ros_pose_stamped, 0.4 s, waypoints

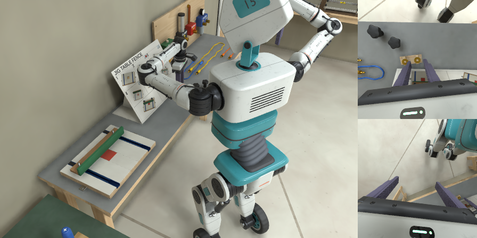R 310 -340 292, -1 0 -100, 0 100 0, 128. L 508 76 55, 0 -1 -100, -68 73 0, 42. Base. Camera -721 755 965, 68 -37 -63, -48 -88 0
right_pose: {position: {x: 0.3098, y: -0.3397, z: 0.2922}, orientation: {x: 0.001, y: -1.000, z: -0.001, w: 0.003}}
right_gripper: {position: 0.1280}
left_pose: {position: {x: 0.5077, y: 0.0756, z: 0.0554}, orientation: {x: 0.365, y: -0.931, z: 0.003, w: 0.001}}
left_gripper: {position: 0.0424}
base: {forward: 0.0000, left: 0.0000, turn_left: 0.000}

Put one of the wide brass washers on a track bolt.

left_pose: {position: {x: 0.5078, y: 0.0756, z: 0.0224}, orientation: {x: 0.365, y: -0.931, z: -0.003, w: 0.000}}
left_gripper: {position: 0.0364}
base: {forward: 0.0001, left: 0.0000, turn_left: 0.000}
